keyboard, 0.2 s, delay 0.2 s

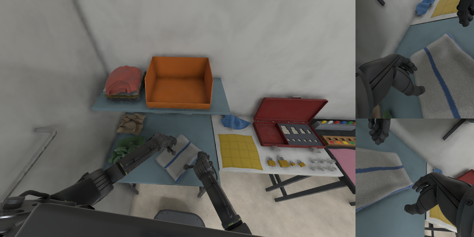R 123 736 284, 0 100 4, 24 -4 97, 44, tips 13 11 104, 18 68 105, 3 68 105, -11 68 102, -23 70 92. L -37 731 369, -6 99 -8, -49 -10 -87, 44, tips 12 -11 104, 18 -68 105, 3 -68 105, -11 -68 102, -23 -70 92. Base. Head 7 50. Camera 1605, 0 77 64, 100 0 0

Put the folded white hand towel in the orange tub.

R> a14 f17 w4 e4 L> a2 f18 w10 i1 e6 l1
